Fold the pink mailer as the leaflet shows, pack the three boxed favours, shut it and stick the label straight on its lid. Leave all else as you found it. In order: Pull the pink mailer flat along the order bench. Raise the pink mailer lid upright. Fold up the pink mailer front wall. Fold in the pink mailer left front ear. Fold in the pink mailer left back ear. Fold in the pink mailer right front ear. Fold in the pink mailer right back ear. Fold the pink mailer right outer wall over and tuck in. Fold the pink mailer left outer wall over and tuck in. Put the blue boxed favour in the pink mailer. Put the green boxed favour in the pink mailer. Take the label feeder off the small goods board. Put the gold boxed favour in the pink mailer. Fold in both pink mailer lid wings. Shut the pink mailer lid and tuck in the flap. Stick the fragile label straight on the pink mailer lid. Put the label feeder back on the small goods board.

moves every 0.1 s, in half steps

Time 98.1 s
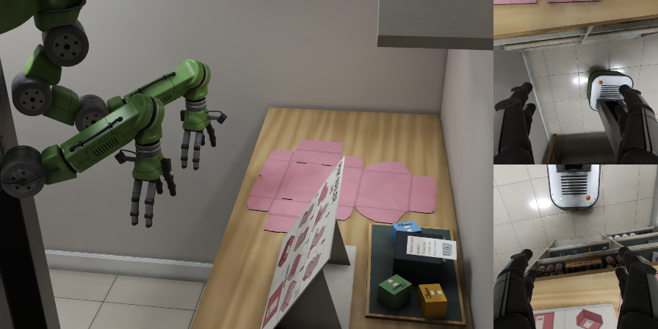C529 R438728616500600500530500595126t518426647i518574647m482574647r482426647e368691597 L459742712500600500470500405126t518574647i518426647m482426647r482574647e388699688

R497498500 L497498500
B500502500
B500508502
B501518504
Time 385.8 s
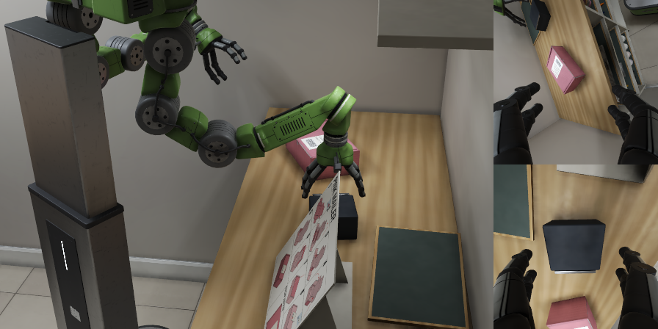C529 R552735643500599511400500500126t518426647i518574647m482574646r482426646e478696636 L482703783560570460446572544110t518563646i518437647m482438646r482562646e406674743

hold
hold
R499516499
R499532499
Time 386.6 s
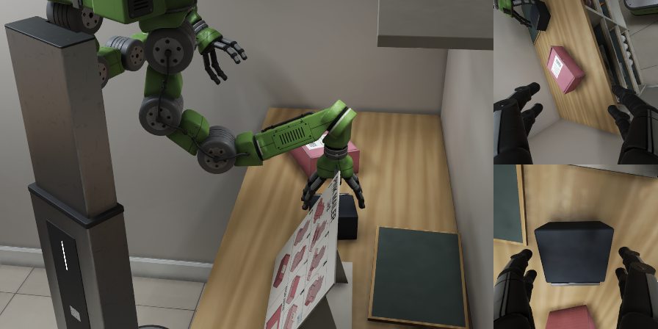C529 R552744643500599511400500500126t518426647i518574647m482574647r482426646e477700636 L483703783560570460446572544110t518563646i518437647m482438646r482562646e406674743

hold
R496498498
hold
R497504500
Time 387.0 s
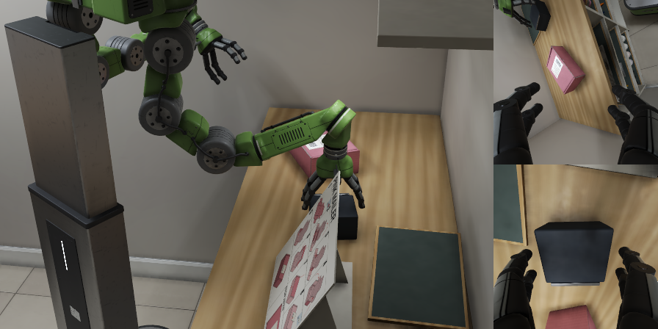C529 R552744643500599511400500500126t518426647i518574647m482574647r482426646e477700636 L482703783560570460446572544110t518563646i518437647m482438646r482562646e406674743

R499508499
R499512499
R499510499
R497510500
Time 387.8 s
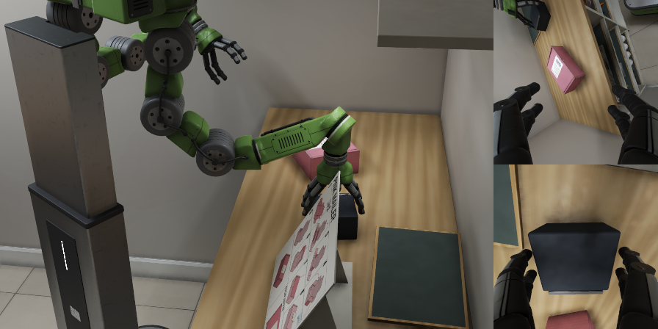C529 R552749643500599511400500500126t518426647i518574647m482574647r482426646e477702636 L482703783560570460446572544110t518563646i518437647m482438646r482562646e406674743

R499512499
R497510500
R497508500
hold
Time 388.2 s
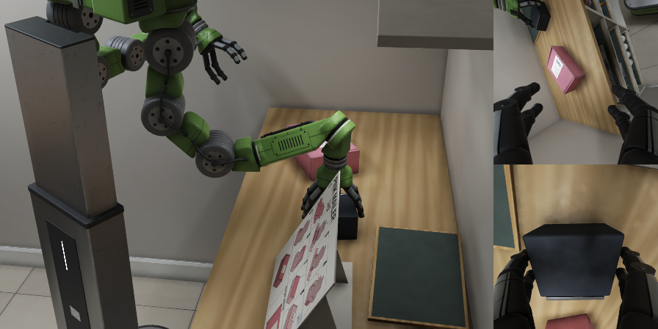C529 R552751643500599511400500500126t518426647i518574647m482574647r482426646e476703636 L482703783560570460446572544110t518563646i518437647m482438646r482562646e406674743

R499500499
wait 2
Rt500505500i500495500m500495500r500506500
hold
Rt500505500r500505500
Rt500504500i500496499m500497499r500501500
Ri500496500m500496500
Rt500498500i500496500m500496500
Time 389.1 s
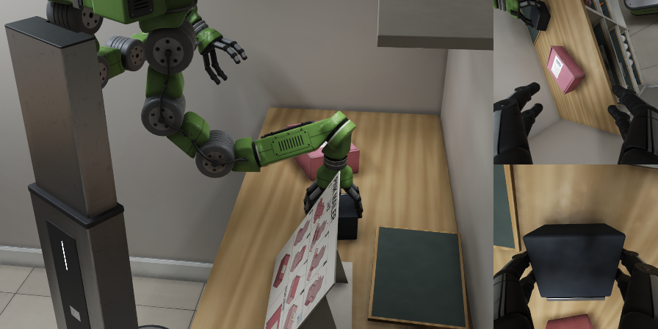C529 R552751643500599511400500500120t518430646i518566647m482566647r482431646e476703636 L482703783560570460446572544110t518563646i518437647m482438646r482562646e406674743

Ri500501500m500495500
Rt500507502i500490502m500491502r500511503
Rt500526504i500468503m500469503r500534504
Rt500540502i500445497m500448498r500556499
Rt500543500i500439493m500440494r500562495
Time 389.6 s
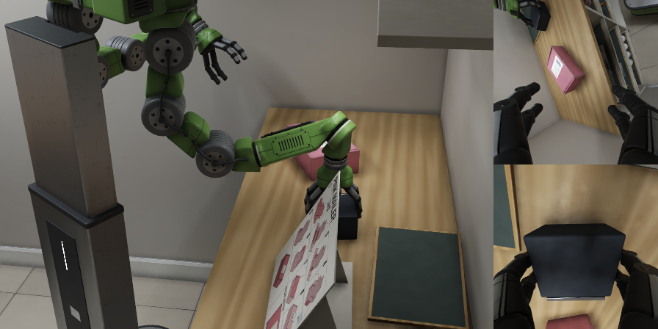C529 R552751643500599511400500500114t518435647i518564647m482564647r482435647e476703636 L483703783560570460446572544110t518563646i518437647m482438646r482562646e406674743

Rt500541500i500438493
R496494498r500560495
R496482498m500439494
R496470498
R497458500
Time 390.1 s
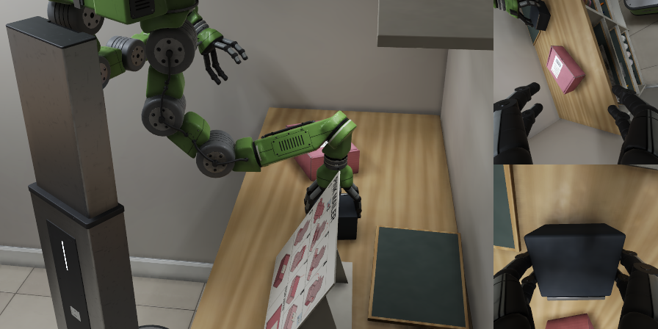C529 R552751643499599511400499500114t518435647i518564647m482564647r482435647e476703636 L483703783559570460446571544110t518563646i518437647m482438646r482562646e406674743

R500450500
R499452501
R497450500
hold
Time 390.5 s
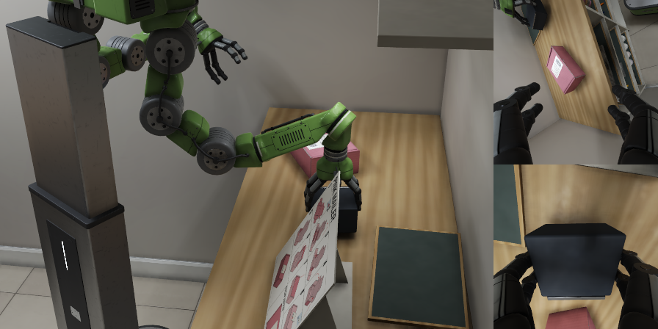C529 R552744643500599510400500500114t518435647i518564647m482564647r482435648e477700636 L483703783559570460446571544110t518563646i518437647m482438646r482562646e406674743

hold
hold
hold
hold
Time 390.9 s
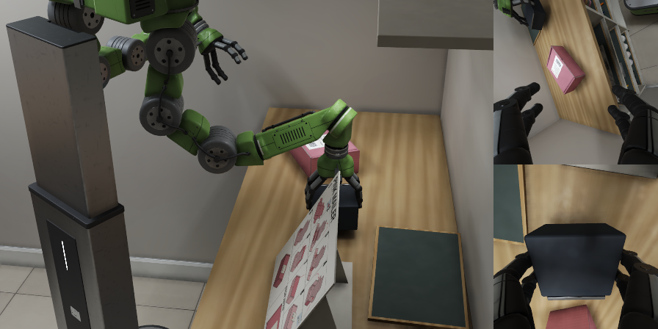C529 R552743643500599511400500500114t518435647i518564647m482564647r482435648e477700636 L483703783559570460446571544110t518563646i518437647m482438646r482562646e406674743

hold
hold
R511484495500516500500
R529484490500532500500
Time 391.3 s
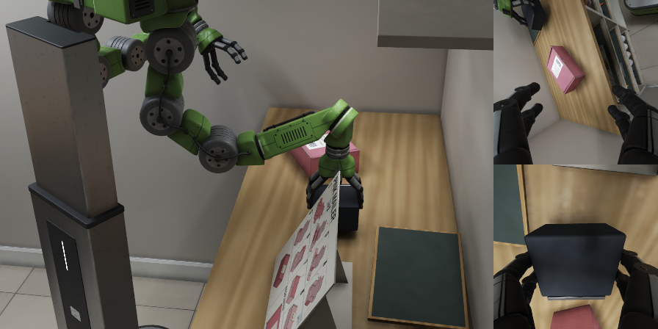C529 R554743642500599510400499507114t518435647i518565647m482564647r482435648e478700636 L483703783560570460446571544110t518563646i518437647m482438646r482562646e406674743

R541482486499538499500
R540482487500538497500
R540482487500538497500
R536484488501538499500
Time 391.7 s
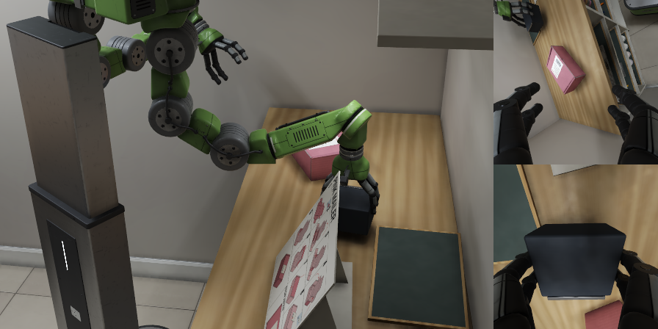C529 R564743639503599510406499534114t518435647i518564647m482564647r482435648e485697635 L483703783559570460446571544110t518563646i518437647m482438646r482562646e406674743

R536482488501538499500
R534480487500538497500
R535480478499538499500
R531482471499536499500
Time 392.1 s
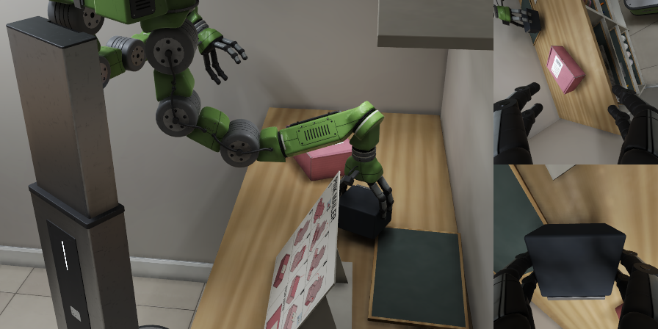C529 R571743637505599509417499556114t518435647i518565647m482564647r482435648e491695634 L483703783559570460446571544110t518563646i518437647m482438646r482562646e406674743

R529482464499536499500
R531482466500538497500
R529482467500538497500
R529482467500538497500
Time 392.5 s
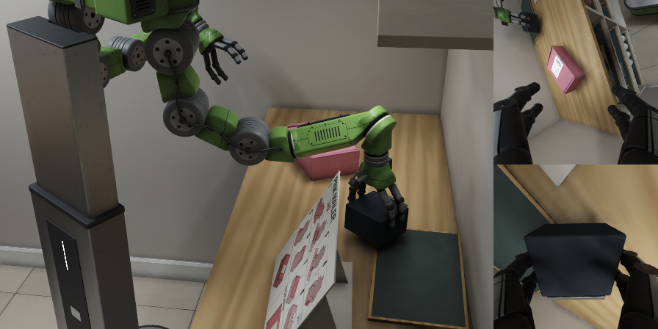C529 R579743629508599507438499579114t518435647i518565647m482564647r482435648e497692632 L483703783559570460446571544110t518563646i518437647m482438646r482562646e406674743

R529480467500538497500
R528480465499538499500e531488490
R528480465499536499500
R529480467499536499500
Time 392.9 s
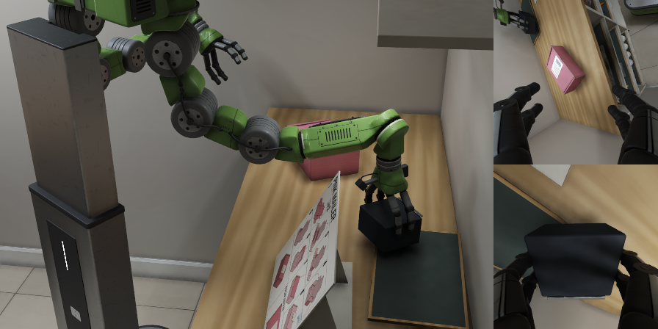C529 R587743621509600504462500592114t518435647i518565647m482564647r482435648e503690629 L483703783560570460446571544110t518563646i518437647m482438646r482562646e406675743

R528478465500538497500
R527480461500538497500
R523484451499538499500
R520482443499536499500
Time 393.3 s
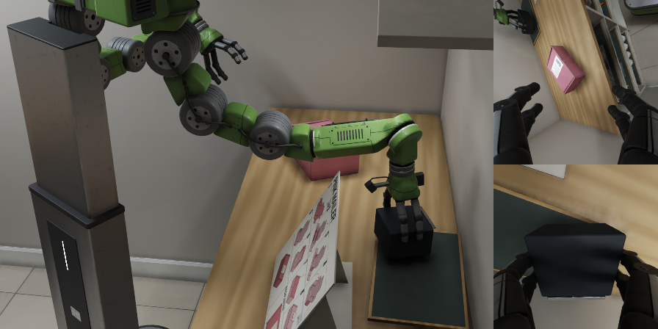C529 R593743612509600501489500599114t518435647i518565647m482564647r482435648e509685626 L483703783559570460446571544110t518563646i518437647m482438646r482562646e406674743

R516482435499538499500
R516482435500538497500
R515484437500538497500
R515484440499534499500
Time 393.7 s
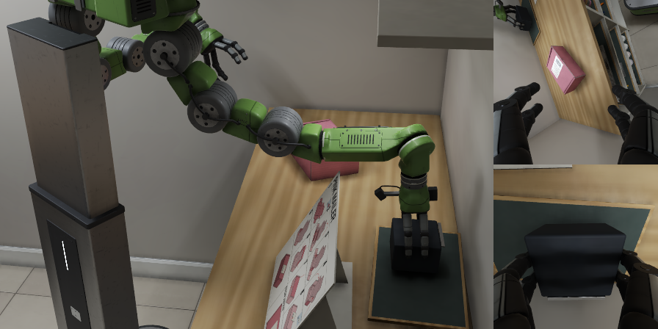C529 R598744599509600499516499599114t518435647i518565647m482564647r482435648e515680620 L483703783559570460446571544110t518563646i518437647m482438646r482562646e406674743

R510490458499524499500
R504496477499514499500
R497502494499506499500
R494502500
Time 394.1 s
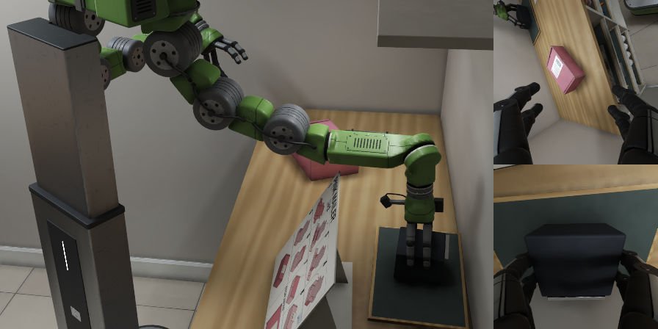C529 R599748594509600498526500597114t518435647i518565647m482564647r482435648e518677617 L483703783559570460446571544110t518563646i518437647m482438646r482562646e406674743

R494496503
R494492503
R494494503
R496494501
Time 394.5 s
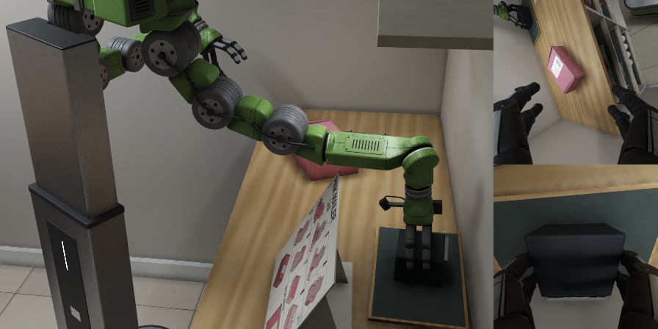C529 R599749594510599497526500597114t519435647i518564647m482564647r482435647e518678617 L482703783560570460446571544110t518563646i518437647m482438646r482562646e406674743

hold
hold
R497494503
hold
hold
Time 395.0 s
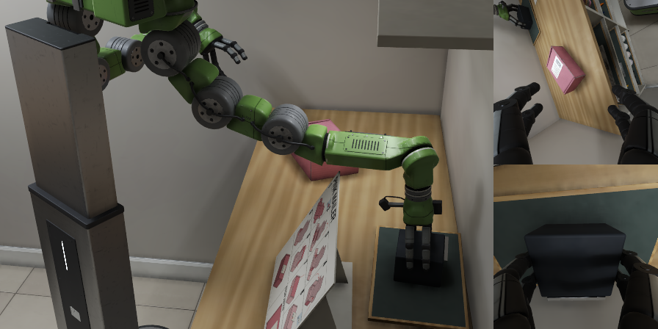C529 R599749594510599497526500597114t519435647i518564647m482564647r482435647e519678617 L483703783560570460446571544110t518563646i518437647m482438646r482562646e406674743

R496486501500500500500
hold
hold
R496486501
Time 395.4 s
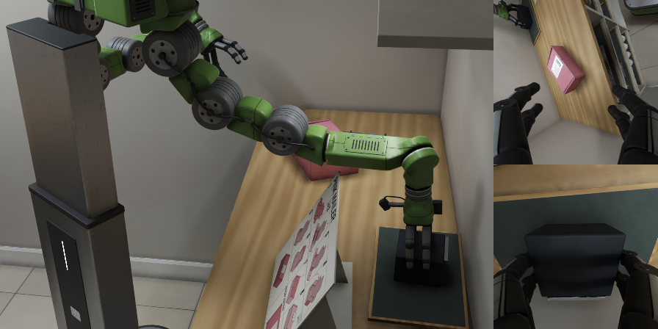C529 R599749594510599497526500597114t519435647i518564647m482564647r482435647e518678617 L483703783559570460446571544110t518563646i518437647m482438646r482562646e406674743

R493484501
hold
hold
hold
hold
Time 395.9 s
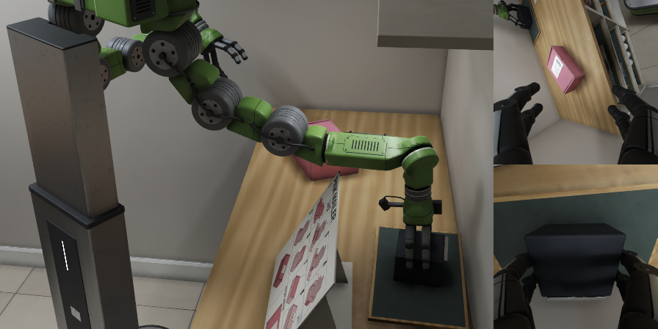C529 R599749594510599497526500597114t519435647i518564647m482564647r482435648e518678617 L483703783559570460446571544110t518563646i518437647m482438646r482562646e406674743

R493482501
hold
hold
hold
R494494500t500525502i500462501m500462501r500538501
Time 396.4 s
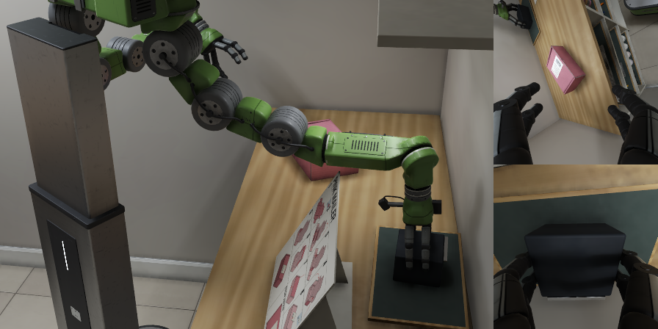C529 R599749594510599498526500597114t518435647i518565647m482564647r482435648e517679617 L483703783559570460446571544110t518563646i518437647m482438646r482562646e406674743

Rt500504501i500494502m500494502r500506502
R496494501t500499500i500501500m500501500r500499500
Rt500499500i500501500m500501500r500498500
Rt500498500i500501500m500501500r500498500
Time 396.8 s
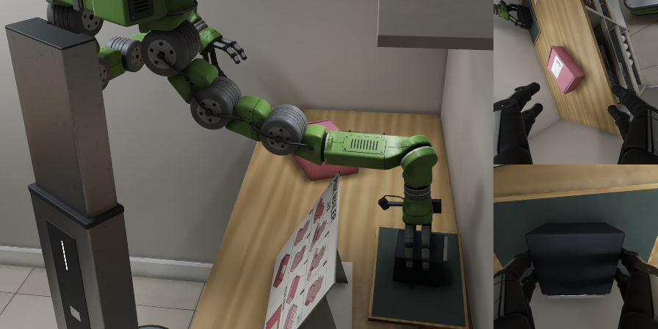C529 R599748593511599497526500597118t519433647i518567647m482567647r482433647e518678617 L482703783560570460446572544110t518563646i518437647m482438646r482562646e406674743

Rt500498500i500502500m500502500r500498500
R493502501t500493500i500506500m500506500r500496500
Rr500496500
Rt500496500m500504500r500497500
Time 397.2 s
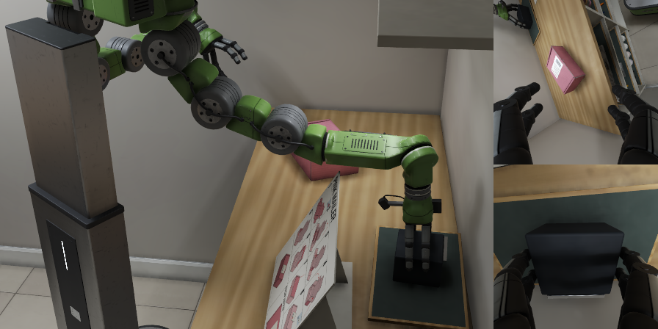C529 R599748594510599497526500597126t519427647i518572647m482571647r482429647e518678617 L483703783560570460446571544110t518563646i518437647m482438646r482562646e406674743

Ri500501500r500498500
R497496500t500501500
R499494499
R501482499
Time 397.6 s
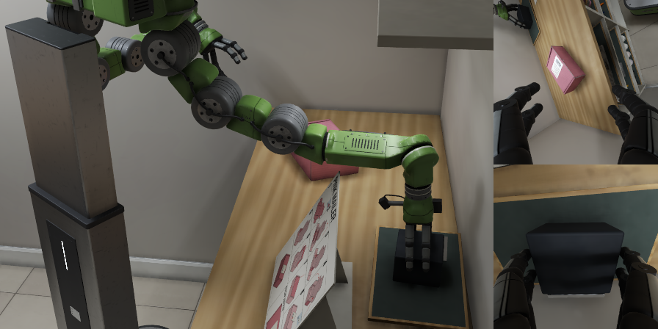C529 R599748593510599497526500597126t519426647i518574647m482574647r482426647e518677617 L483703783560570460446571544110t518563646i518437647m482438646r482562646e406674743

R499460499
R499438499
R496426498503504497500
R494416500509510495500
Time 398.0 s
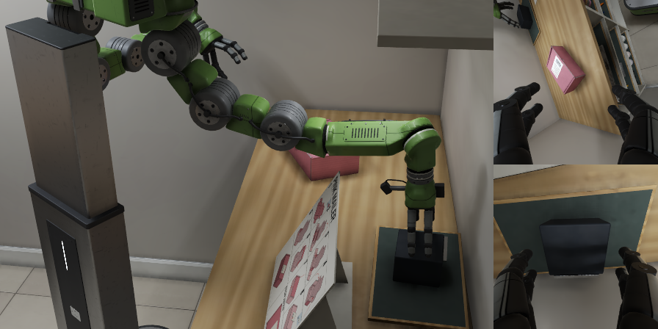C529 R599735593512599499528498596126t519426647i518574647m482574647r482426647e518675617 L483703783560570460446571544110t518563646i518437647m482438646r482562646e406674743

R490406498516518491500
R490398495520524486500
R490396495523526484500
R487400493525526482500
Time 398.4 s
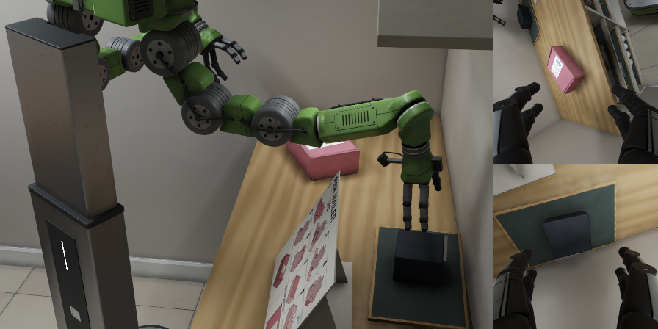C529 R598717593521597508540484590126t519426647i518574647m482574647r482426647e514671614 L483703783560570460446571544110t518563646i518437647m482438646r482562646e406674743

R483412488526526484500
R479426481525526485500
R477438472525526485500
R473446468523526484500
